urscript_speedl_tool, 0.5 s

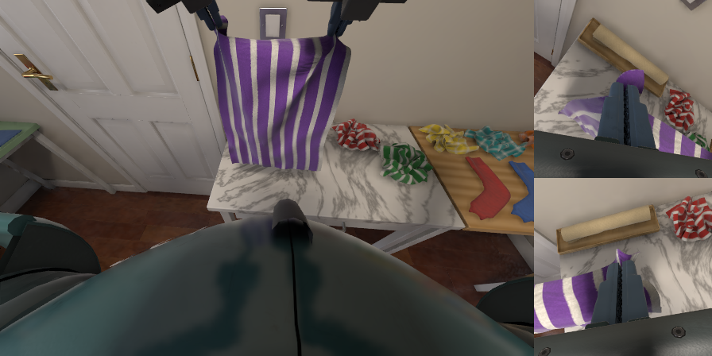R 109 86 354, 7 72 70, 100 0 -10, 2. L -88 83 376, 8 71 70, 93 -31 20, 2. Base. Head 6 54. Camera 1375, 0 81 58, 100 0 0

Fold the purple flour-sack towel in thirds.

speedl(in_tool([0.000, 0.000, 0.000, 0.00, 0.00, 0.00]), a=5) # right
rq_move(248) # right
speedl(in_tool([0.000, 0.000, 0.000, 0.00, 0.00, 0.00]), a=5) # left
rq_move(247) # left
set_base([-0.022, 0.071, 0.003])
set_head([0.00, 0.00])
